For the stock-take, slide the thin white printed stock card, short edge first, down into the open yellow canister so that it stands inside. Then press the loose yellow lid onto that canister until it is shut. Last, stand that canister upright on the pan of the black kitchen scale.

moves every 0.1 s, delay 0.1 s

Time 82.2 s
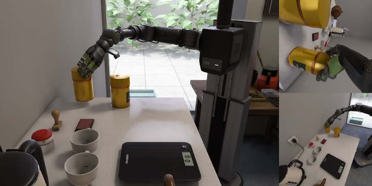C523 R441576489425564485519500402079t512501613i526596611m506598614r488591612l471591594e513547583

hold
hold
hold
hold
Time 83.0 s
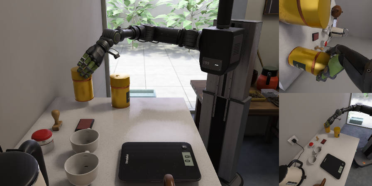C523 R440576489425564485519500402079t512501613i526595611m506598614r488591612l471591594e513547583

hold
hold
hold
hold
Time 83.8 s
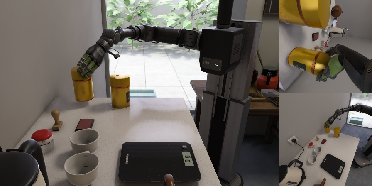C523 R440576489425564485519500402079t511501613i526596611m506598614r488591612l471591594e513547583

hold
hold
Rt505534498
hold
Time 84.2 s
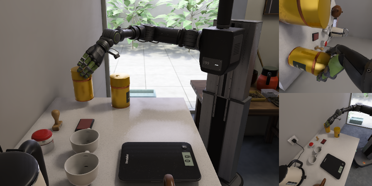C523 R441576489425564485519500402079t511501613i526596611m506598614r488591612l471591594e513547583

hold
hold
hold
hold
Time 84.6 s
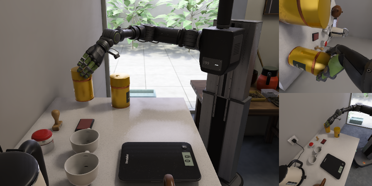C523 R441576489425564485519500402079t512501613i526596611m506598614r488591612l471591594e513547583

hold
hold
hold
hold
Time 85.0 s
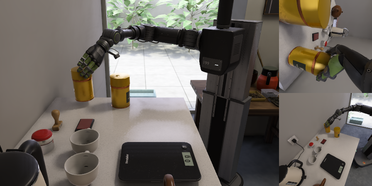C523 R441576489425564485519500402079t512501613i526596611m506598614r488591612l471591594e513547583

hold
hold
hold
hold
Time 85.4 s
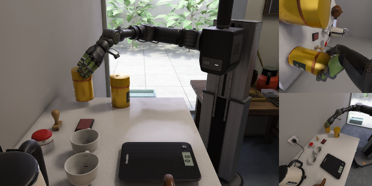C523 R441576489425564485519500402079t512501613i526596611m506598614r488591612l471591594e513547583

hold
hold
hold
hold
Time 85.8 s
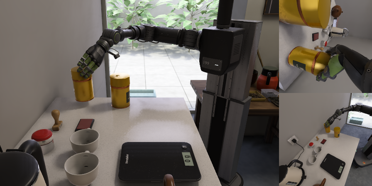C523 R441576489425564485519500402079t512501613i526596611m506598614r488591612l471591594e513547583

hold
R503492499
R505488496
R514487484500498500500
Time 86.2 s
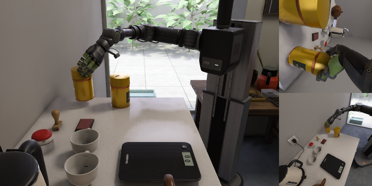C523 R441574489425564485519500402079t512501613i526596611m506598614r488591612l471591594e513547583

R524492472500497500500
R532495463501496500500
R535496459501495500500e496496480
R536497458500495500500
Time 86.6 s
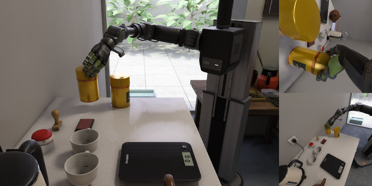C523 R450572477425564482523500403079t512501613i526596611m506598614r488591612l471591594e512545578

R536498458500495500500
R536497459500495500500
R536497458500495500500
R536497458499495500500e500497469
